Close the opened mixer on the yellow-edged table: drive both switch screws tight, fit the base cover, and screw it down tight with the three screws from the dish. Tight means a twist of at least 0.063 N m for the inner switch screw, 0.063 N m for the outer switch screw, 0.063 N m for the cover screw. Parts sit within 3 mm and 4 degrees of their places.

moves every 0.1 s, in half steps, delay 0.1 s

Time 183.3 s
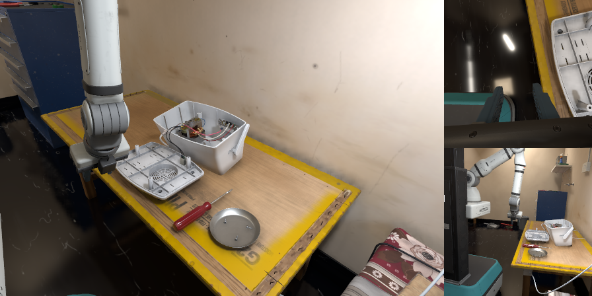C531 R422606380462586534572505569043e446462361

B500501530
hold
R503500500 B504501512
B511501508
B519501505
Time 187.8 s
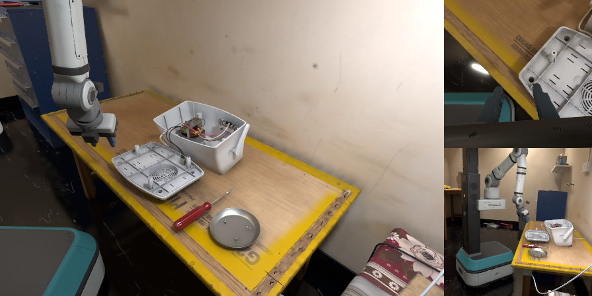C531 R416607415491586550600506507043e421462385

R499498499 B500499430
B499501441
R496496499 B499501451
B499500461
R500502503 B498501474
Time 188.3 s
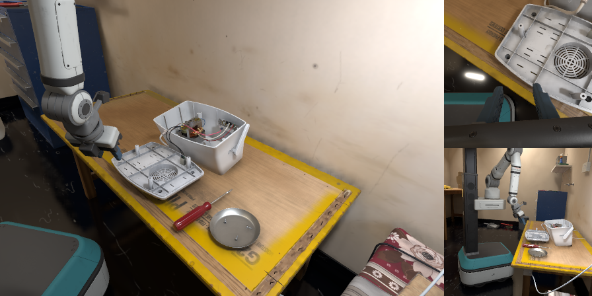C531 R425606400501586551599505490043e426462370

hold
R500500503500498500500
hold
hold
hold
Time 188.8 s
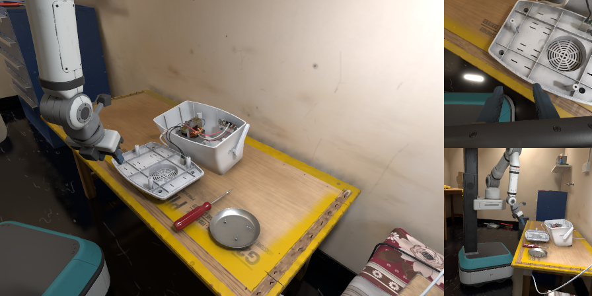C531 R426606397502586551599505487043e426462366

hold
R508504491506506500500 B500500500
R519508479513514498500
R537516460521526498500
R553524446530536495500
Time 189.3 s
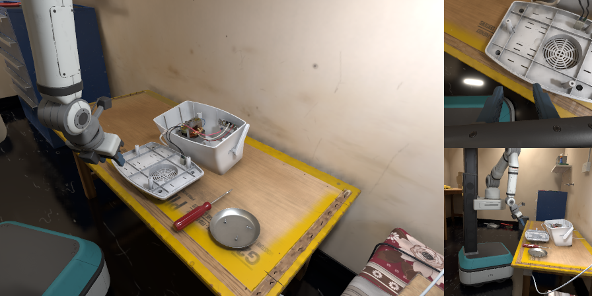C531 R428607395505584555598505482043e427464362

R570532428541542489500
R579536415546546483500
R584538409547546478500
R587538409546542471500
R586538410541534465500
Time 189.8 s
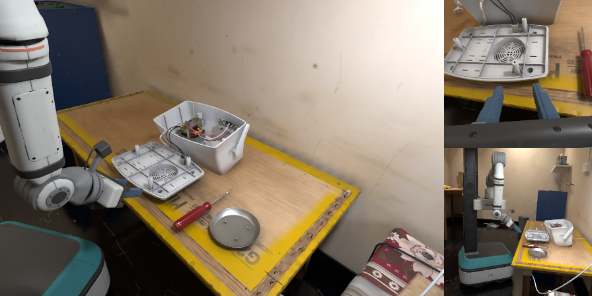C531 R447616376537557573586509449043e431488330

R580536414537528460500
R568530427530520462500
R554524441521516468500
R538516462513510477500
R522510479508506486500
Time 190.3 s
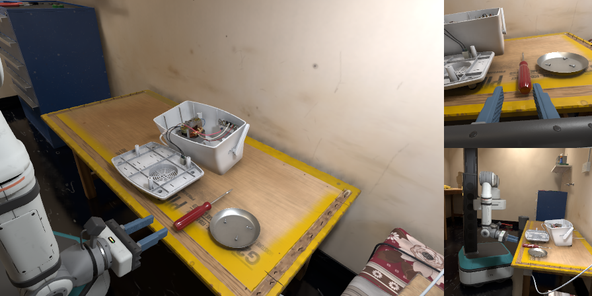C531 R466624356566517573574503433043e427520313

R511504491
hold
R500498500499500499500
hold
hold
R503502506501500499500
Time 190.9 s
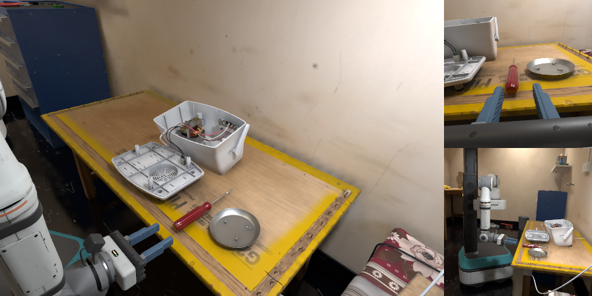C531 R469626353569510572572500431043e427526312

R508506512503500497500
R512510522504500496500
R515514531508500494500
R520516535508500494500
R524514539507500493500
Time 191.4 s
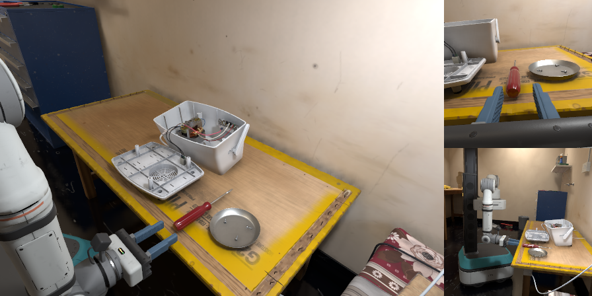C531 R472628358569506572572500431043e429530316

R527510539505500494500
R528510534
R526506527501500499500
R519504523
R513502515
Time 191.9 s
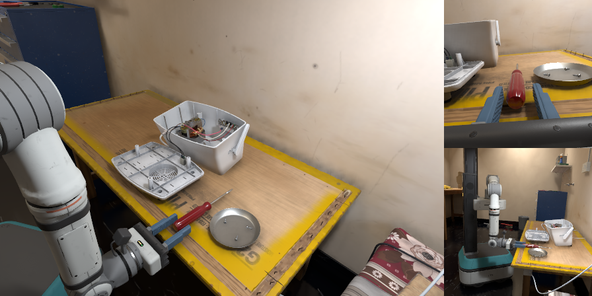C531 R478631367569500573573500431043e433537326

R510500510
hold
hold
R500500500500500500460
R500500500500500500460
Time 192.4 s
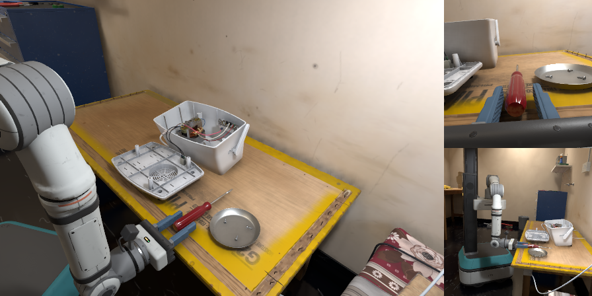C531 R481631369569500573573500431043e434537329

R500500500500500500460
hold
hold
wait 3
R500492500
R501482499499498499500
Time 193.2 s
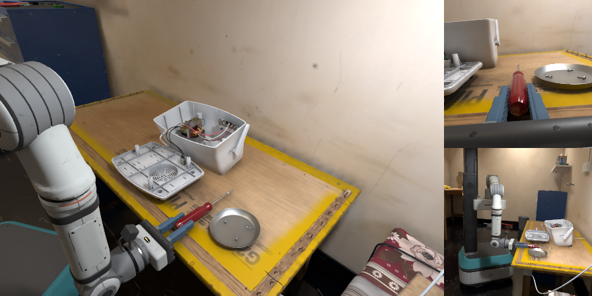C531 R481631369569500573573500431025e434537329

R507466495496494496500
R514450488491488492500
R526428481483476486500
R537412475474468481500
R547398473465460476500
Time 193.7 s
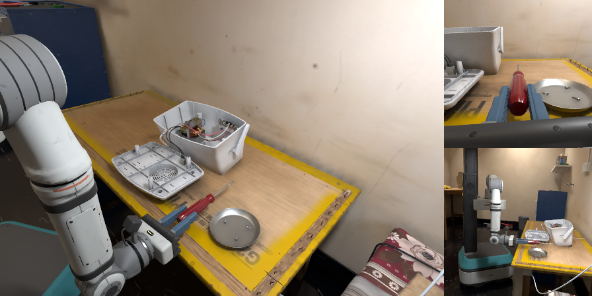C531 R484620367562501579579491439025e434526326

R549392474459456473500
R550388481457456473500
R548388490455458472500
R545386501454460473500
R542388514454460473500
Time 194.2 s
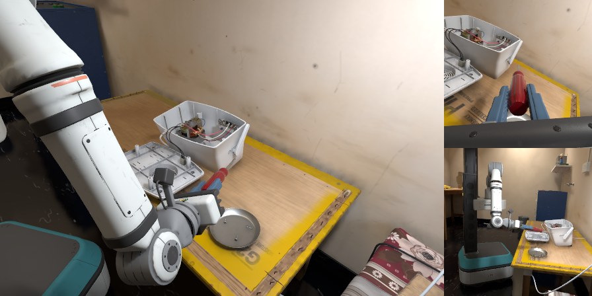C531 R497592362530522593588455482025e433499327

R539392531452460472500
R537398548454460473500
R532404565452460475500
R528414578454460473500
R526424590454458473500
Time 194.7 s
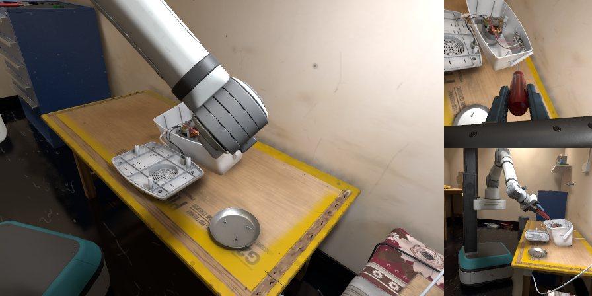C531 R507564371507557582570439537025e430475343

R521434598455458475500
R515446607457458473500
R510458613457456473500
R503472617457456473500
R499482622458456475500
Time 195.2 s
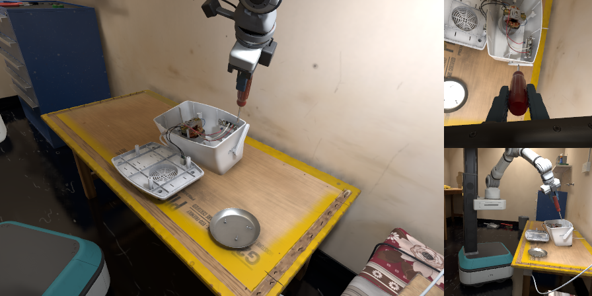C531 R512548398498585553531451581025e426463367

R494490618459458476500
R491500609462460476500
R491508592468464479500
R491510574474470484500
R493510548483480489500
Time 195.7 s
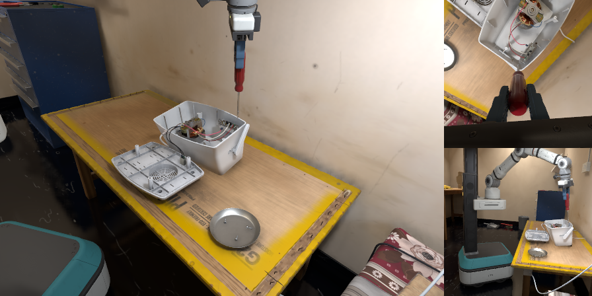C531 R510546428505598519488481598025e421460390

R495508528490488493500
hold
R500502503
hold
hold
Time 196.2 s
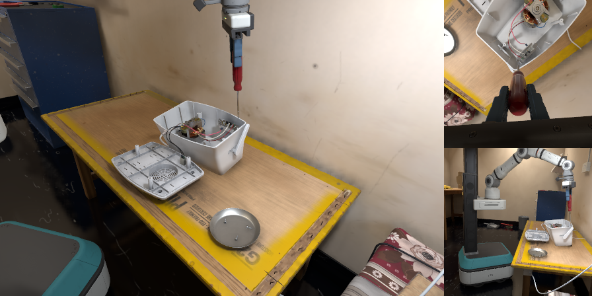C531 R509548435509599511477491597025e420461396

hold
R500498500497492500500
R499498499496454496500
R499500499493412490500
R500500497490392488500
R501500499490388488500
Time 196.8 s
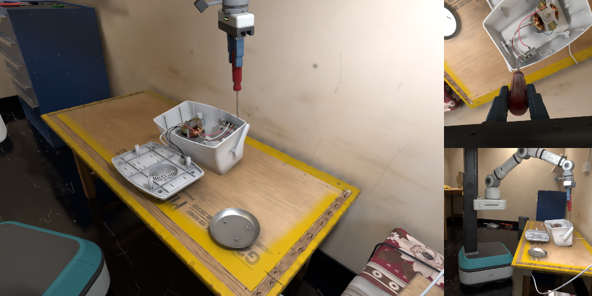C531 R508548435508599511447495585025e420461396

R503500500488388489500
R501500499490388488500
R500500500490386488500
R500498500490386488500
R501500501490386488500
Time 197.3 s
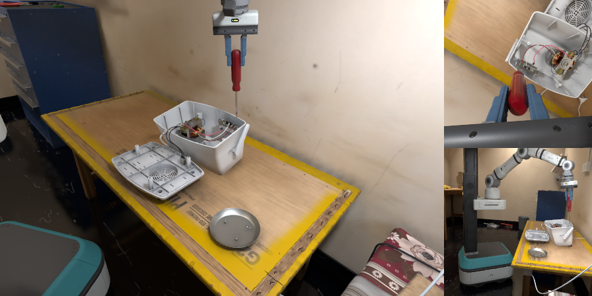C531 R509549435509599511400509497025e420461396

R501500501490388488500
R500500500490388488500
R500498500490386488500
R501498501490386488500
R501498501491394489500
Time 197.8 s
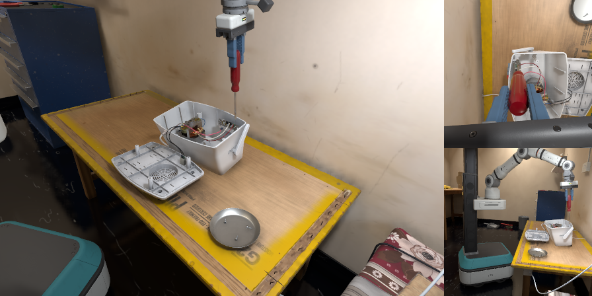C531 R509549435509599511454513412025e420462397

R500500500495434493500
R500500500498476496500
hold
R499498501500500500500
R500500500
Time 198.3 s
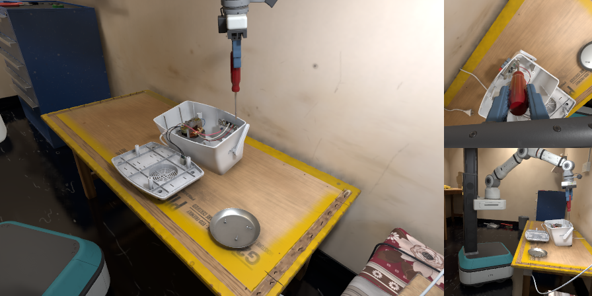C531 R509549435510599511504511401025e420461397

R503502500
R506504500
R508506500
R507506501
R504508501
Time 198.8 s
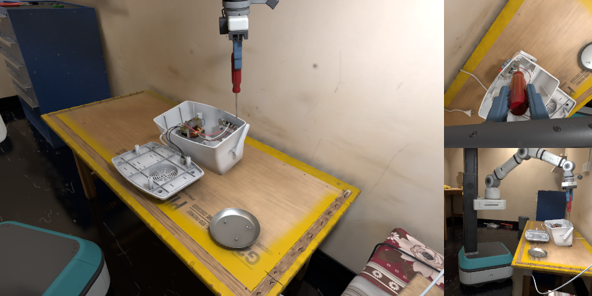C531 R510550435509599511504511401025e421463397

R500510500
R500510500
R501510501
R501510501
R500508500
